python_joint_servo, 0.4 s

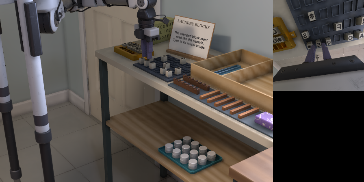R joints -44 88 85 122 89 94 107, 633 -119 59, 0 -1 -100, -8 -100 1, 23. Torso joints 630. Base. Camera -502 -1459 690, 57 71 -41, 77 -63 -2
arm.servo_j([-0.773, 1.536, 1.491, 2.132, 1.557, 1.648, 1.862])
arm.gripper.move(0.023)
torso.move(0.630)
base.move(0.000, 0.000, 0.000)

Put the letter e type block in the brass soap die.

arm.servo_j([-0.774, 1.518, 1.524, 2.130, 1.583, 1.631, 1.866])
